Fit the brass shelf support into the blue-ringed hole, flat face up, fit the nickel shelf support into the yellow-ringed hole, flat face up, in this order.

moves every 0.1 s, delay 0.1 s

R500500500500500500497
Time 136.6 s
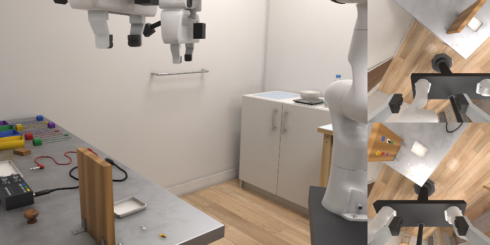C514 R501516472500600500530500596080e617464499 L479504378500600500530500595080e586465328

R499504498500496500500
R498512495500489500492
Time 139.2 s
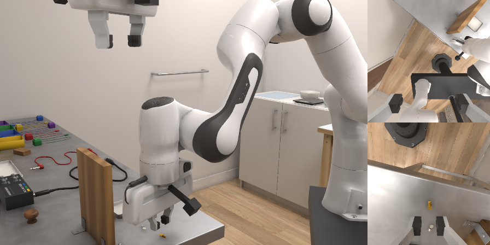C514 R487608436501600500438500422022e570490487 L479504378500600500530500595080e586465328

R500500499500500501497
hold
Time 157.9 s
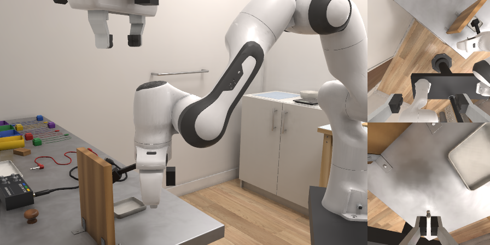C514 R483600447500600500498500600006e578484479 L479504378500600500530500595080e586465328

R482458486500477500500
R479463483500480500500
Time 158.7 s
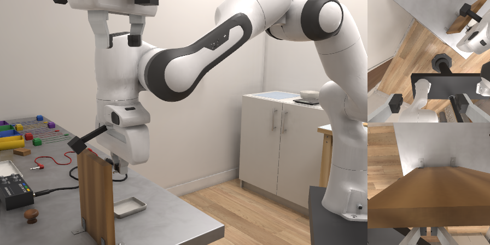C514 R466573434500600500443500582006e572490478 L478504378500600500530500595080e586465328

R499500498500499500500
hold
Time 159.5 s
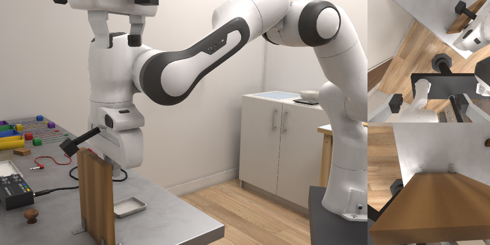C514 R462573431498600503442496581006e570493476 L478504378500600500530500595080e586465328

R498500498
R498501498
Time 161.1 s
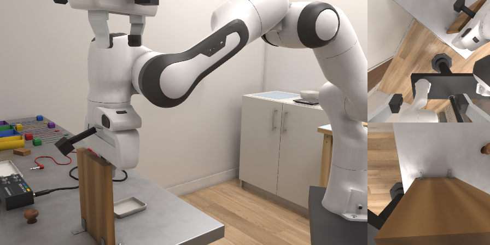C514 R460573429494600500442496581006e570494476 L479504378500600500530500595080e586465328

hold
hold
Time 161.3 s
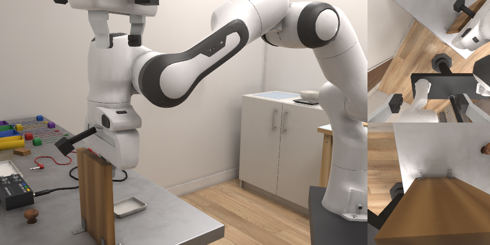C514 R460573429494600500442496581005e570494476 L479504378500600500530500595080e586465328

hold
R501500500
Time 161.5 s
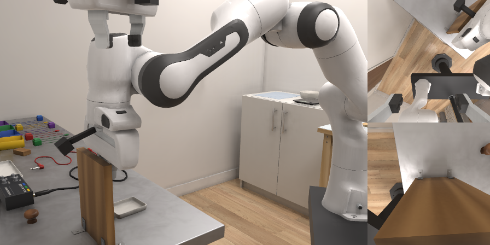C514 R460573429494600500442496581020e570494476 L479504378500600500530500595080e586465328

R506500504
R512499509501501499500
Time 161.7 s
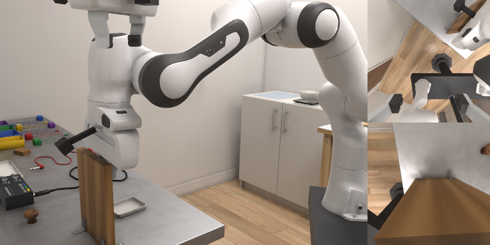C514 R460573429494600500442496581020e570493476 L479504378500600500530500595080e586465328

R519497514502501498500
R523495517502500497500
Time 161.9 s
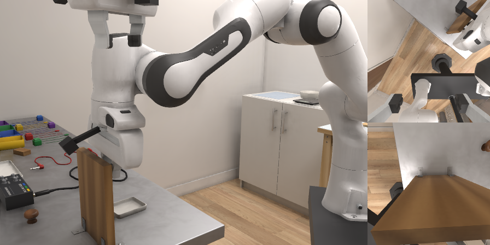C514 R462573431494600501442496581020e572491477 L479504378500600500530500595080e586465328

R525487518501500497500
R524481518501500498500
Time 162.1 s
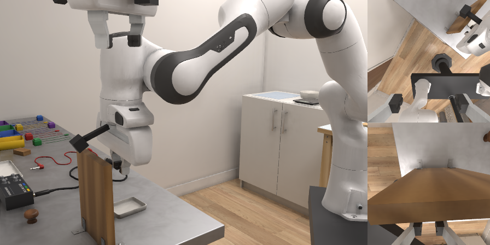C514 R468572435496600502442496581020e575487479 L479504378500600500530500595080e586465328

R520480515
R515483511
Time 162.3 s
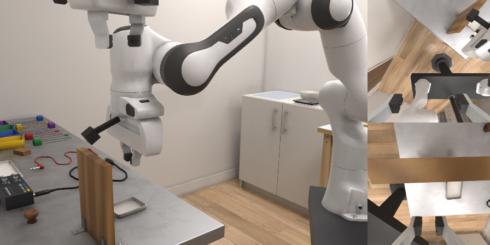C514 R473568439497600503442496581020e580482482 L479504378500600500530500595080e586465328

R509487508
R506491505
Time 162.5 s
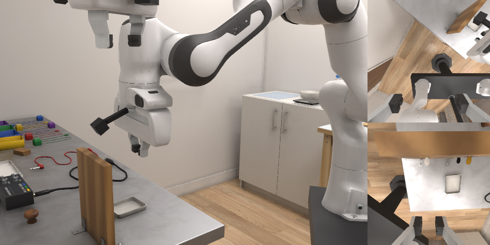C514 R476564441497600503442496581020e584479484 L479504378500600500530500595080e586465328

hold
hold
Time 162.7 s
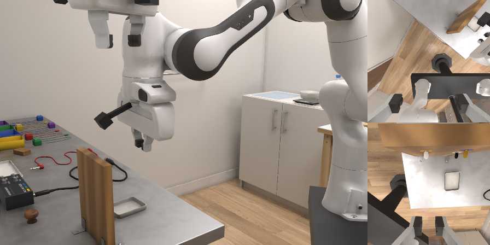C514 R478562443497600503442496581020e586477485 L479504378500600500530500595080e586465328

hold
hold
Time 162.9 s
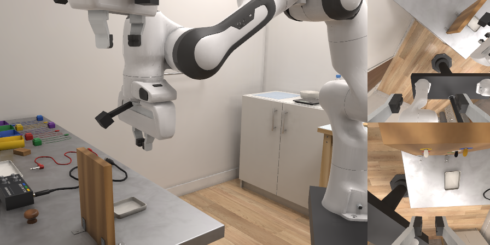C514 R478562443497600503442496581020e586477485 L479504378500600500530500595080e586465328

hold
R500500500
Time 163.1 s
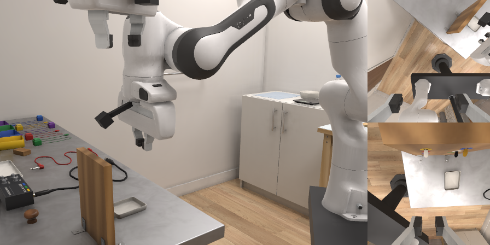C514 R478562443498600503442496581020e586477485 L479504378500600500530500595080e586465328

hold
hold
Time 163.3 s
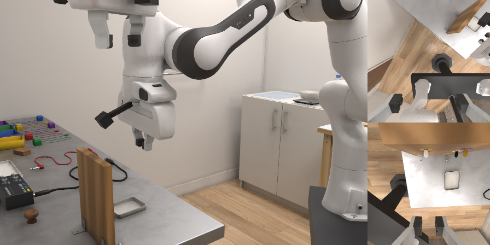C514 R478562443498600503442496581020e586477485 L479504378500600500530500595080e586465328

hold
hold
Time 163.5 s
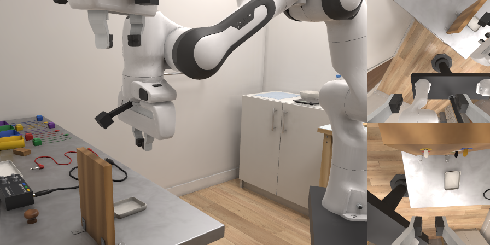C514 R478562443498600503442496581020e586477485 L479504378500600500530500595080e586465328

hold
